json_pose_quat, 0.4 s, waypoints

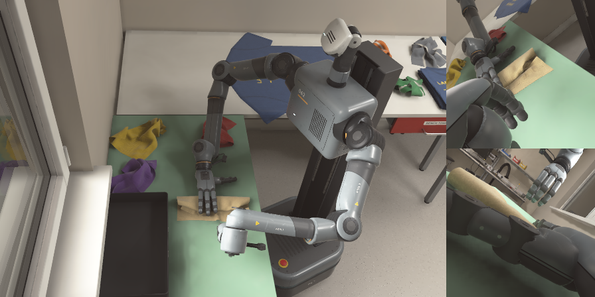R 499 -39 738, 17 40 -90, 37 83 43, 96, tips 124 2 32, 34 144 95, 6 153 101, -22 145 96. L 557 212 846, 0 0 -100, 41 91 0, 41, tips 17 -18 123, 26 -75 125, 6 -75 124, -15 -75 121. Base. Camera 1052 847 2133, -39 -58 -72, -87 48 8
{"right": {"position": [0.499, -0.039, 0.738], "rotation": [0.041, 0.202, 0.955, 0.216], "gripper": 0.096, "thumb": [0.124, 0.002, 0.032], "index": [0.034, 0.144, 0.095], "middle": [0.006, 0.153, 0.101], "ring": [-0.022, 0.145, 0.096]}, "left": {"position": [0.557, 0.212, 0.846], "rotation": [0.002, 0.210, 0.978, 0.001], "gripper": 0.041, "thumb": [0.017, -0.018, 0.123], "index": [0.026, -0.075, 0.125], "middle": [0.006, -0.075, 0.124], "ring": [-0.015, -0.075, 0.121]}, "base": [0.000, 0.000, 0.000]}

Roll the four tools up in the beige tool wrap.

{"right": {"position": [0.496, -0.046, 0.737], "rotation": [0.041, 0.201, 0.955, 0.214], "thumb": [0.124, 0.001, 0.031], "index": [0.033, 0.143, 0.097], "middle": [0.006, 0.152, 0.102]}, "left": {"position": [0.557, 0.212, 0.845], "ring": [-0.015, -0.076, 0.121]}}
